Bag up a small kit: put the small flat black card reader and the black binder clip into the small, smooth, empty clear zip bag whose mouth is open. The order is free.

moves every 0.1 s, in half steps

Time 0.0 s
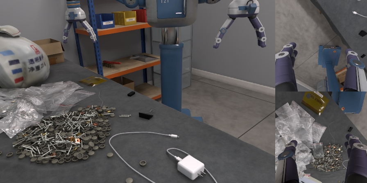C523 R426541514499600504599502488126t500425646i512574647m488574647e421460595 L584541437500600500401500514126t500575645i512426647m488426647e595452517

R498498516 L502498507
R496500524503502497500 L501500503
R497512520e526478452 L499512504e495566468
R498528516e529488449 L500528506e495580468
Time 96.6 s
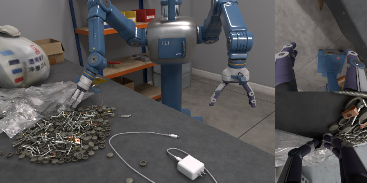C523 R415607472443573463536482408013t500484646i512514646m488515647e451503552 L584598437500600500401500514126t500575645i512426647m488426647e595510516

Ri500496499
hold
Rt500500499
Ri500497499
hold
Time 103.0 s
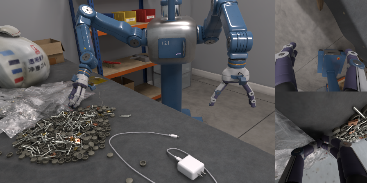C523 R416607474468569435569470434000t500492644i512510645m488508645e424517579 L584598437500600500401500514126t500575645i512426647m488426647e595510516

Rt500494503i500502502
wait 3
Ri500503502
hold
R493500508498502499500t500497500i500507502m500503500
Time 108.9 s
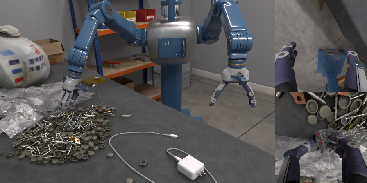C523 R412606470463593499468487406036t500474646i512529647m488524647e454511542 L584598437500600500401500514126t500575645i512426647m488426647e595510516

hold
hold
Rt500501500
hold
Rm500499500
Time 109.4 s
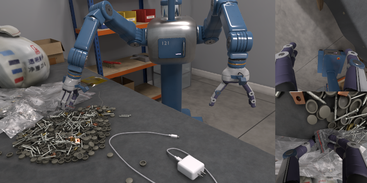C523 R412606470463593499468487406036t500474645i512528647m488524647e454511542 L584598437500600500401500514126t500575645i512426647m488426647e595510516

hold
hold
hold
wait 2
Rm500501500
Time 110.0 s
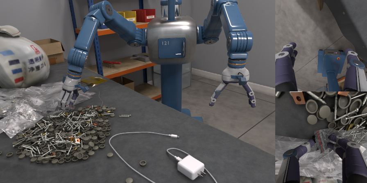C523 R412606470463593499468487406035t500474645i512528647m488524646e454511542 L584598437500600500401500514126t500575645i512426647m488426647e595510516

hold
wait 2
R499502515502500505500
R502502518502502511500
R503502520502502513500
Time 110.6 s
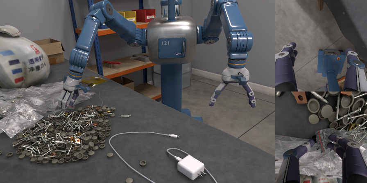C523 R412606471460592500469486406036t500474645i512529647m488524647e455511542 L584598437500600500401500514126t500575645i512426647m488426647e595510516

R504502523503502514500
R503502522
R501500520501500504500
R500500517
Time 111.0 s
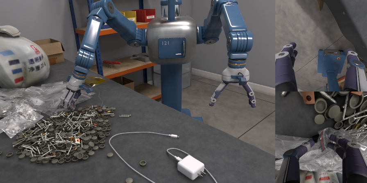C523 R413606473454589501470485406036t500474645i512529647m488524647e456509543 L584598437500600500401500514126t500575645i512426647m488426647e595510516

hold
hold
R497502508
hold
hold
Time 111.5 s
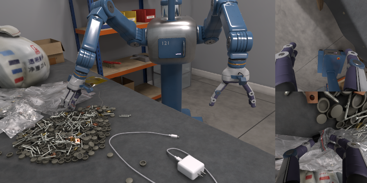C523 R413606474454589501470485406036t500474645i512529647m488524647e456508543 L584598437500600500401500514126t500575645i512426647m488426647e595510516

hold
hold
R497500508495500502500
R497496509487500506500t500499500i500496500
R498492512477500511500t500497500i500499500m500503500
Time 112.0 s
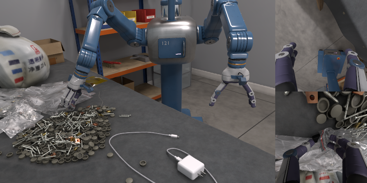C523 R413606474452588497470481406036t500474645i512528647m488524647e456507545 L584598437500600500401500514126t500575645i512426647m488426647e595510516

R498490512468498512500t500495500i500502500m500505500
R501488515462498510500m500506500
R499490519461500507500t500496500m500504500
R499490519460500505500t500498500
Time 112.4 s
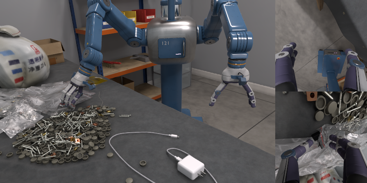C523 R413604475446580474474455415044t500469645i512530647m488530647e450502555 L584598437500600500401500514126t500575645i512426647m488426647e595510516

R500492517461500503500
R502494513476500502500
R501498509491500501500
hold
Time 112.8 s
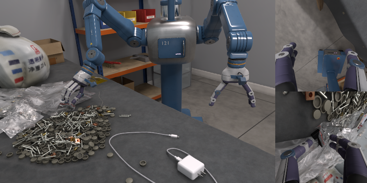C523 R413603477445573460475440424045t500468645i512530647m488530647e443502562 L584598437500600500401500514126t500575645i512426647m488426647e595510516

hold
hold
hold
R497498508
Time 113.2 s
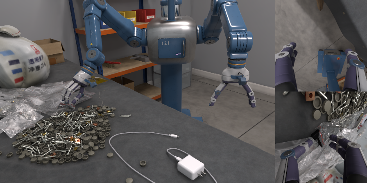C523 R414603477445573460475440424045t500468645i512530647m488530647e443502562 L584598437500600500401500514126t500575645i512426647m488426647e595510516

R495498507
hold
R497498508
hold
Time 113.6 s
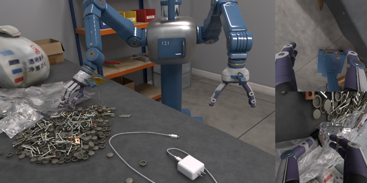C523 R413603477445573460475440424045t500468645i512530647m488530647e443502562 L584598437500600500401500514126t500575645i512426647m488426647e595510516

hold
R502502507506496513500t500505500i500494500m500495500
R506506506513490524500
R509506505520482526500m500495500
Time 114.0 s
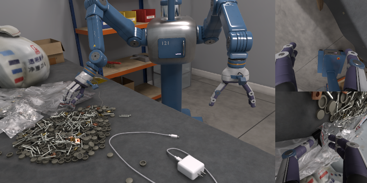C523 R414603477441570461483441421039t500471645i512527647m488527647e446502559 L584598437500600500401500514126t500575645i512426647m488426647e595510516

R509508505525474524500t500505500i500496500m500495500
R505508504533470520500t500503499i500497499m500498499
R504510501541472517500t500503500i500498500m500498500
R503508499540482512500t500502499i500496499m500498499
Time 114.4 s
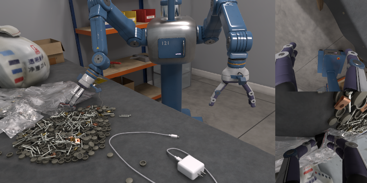C523 R415605477437570465508461408031t500476645i512523647m488524646e452502553 L584598437500600500401500514126t500575645i512426647m488426647e595510516

R501508498536492507500t500499501i500499500m500501501
R497510501531500503500t500502500i500496500m500498500
R495512502527502501500t500504499i500495499m500497499
R497508503515502499500t500506499i500494499m500496499
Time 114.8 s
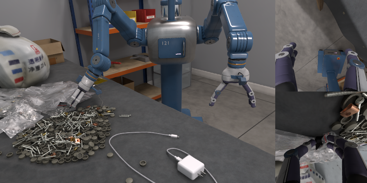C523 R415607475436574481513485402029t500477645i512523646m488522646e459503546 L584598437500600500401500514126t500575645i512426647m488426647e595510516

Rm500496499
Rt500505499i500494499
Rm500498500
Rt500501499i500495499
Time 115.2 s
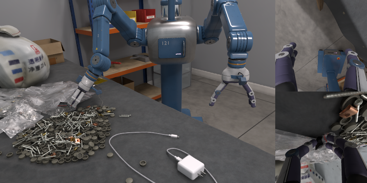C523 R416607475436574481512486402023t500481644i512522646m488519645e459503546 L584598437500600500401500514126t500575645i512426647m488426647e595510516

Rt500499500m500500501
Ri500496500m500501501
Rt500499501i500497500
R497504508502502501500m500501500
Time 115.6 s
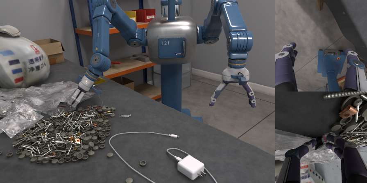C523 R416607475436574481512486402025t500479645i512522646m488520646e459503546 L584598437500600500401500514126t500575645i512426647m488426647e595510516

Rt500499501
hold
hold
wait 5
Rm500501500
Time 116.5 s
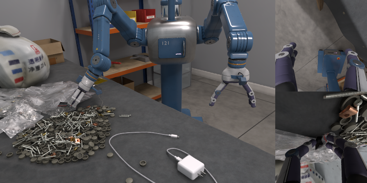C523 R416607475436574481512486402026t500478645i512522646m488520646e460503545 L584598437500600500401500514126t500575645i512426647m488426647e595510516

hold
hold
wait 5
R495504507498496499500
R494504504494492500500t500503499i500495500m500498500
